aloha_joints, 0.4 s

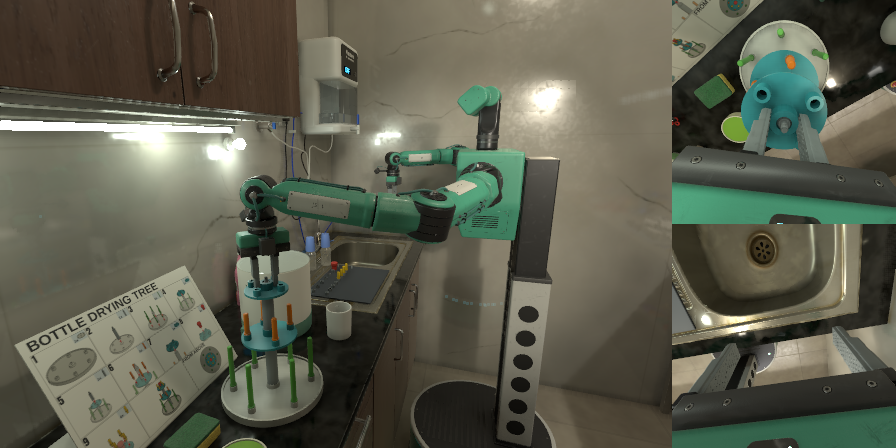R joints 125 79 -122 114 -83 89 -146, 476 -449 289, 0 0 -100, -1 -100 0, 110. L joints 77 75 -64 62 81 -100 -60, 538 748 288, 0 0 -100, -71 -71 0, 31. Torso joints 756. Base. Camera 120 1424 609, 33 -91 -23, -94 -34 -2
[1.346, 1.314, -1.125, 1.077, 1.409, -1.742, -1.052, 0.28, 2.175, 1.376, -2.129, 1.995, -1.453, 1.554, -2.543, 1.00, 0.756, 0.000, 0.000, 0.000]

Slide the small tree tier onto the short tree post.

[1.343, 1.315, -1.126, 1.079, 1.410, -1.739, -1.050, 0.38, 2.175, 1.375, -2.129, 1.995, -1.453, 1.554, -2.543, 1.00, 0.756, 0.000, 0.000, 0.000]
